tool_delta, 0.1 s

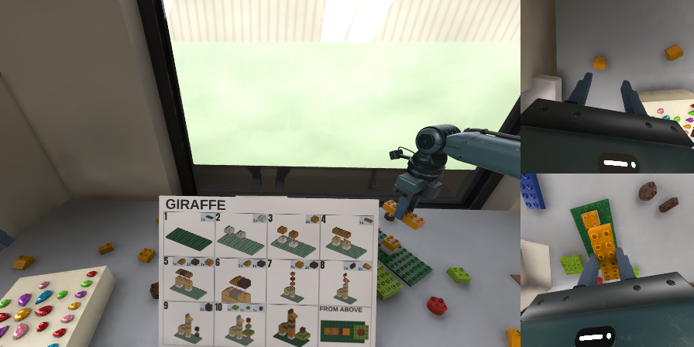R 387 383 433, 0 100 1, 89 -1 46, 30. L -627 392 345, 2 98 21, 100 0 -10, 52. Base. Camera 1254, 0 52 86, 100 0 0

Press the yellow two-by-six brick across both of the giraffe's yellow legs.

R500500500500500500470 L500500500 B502514500
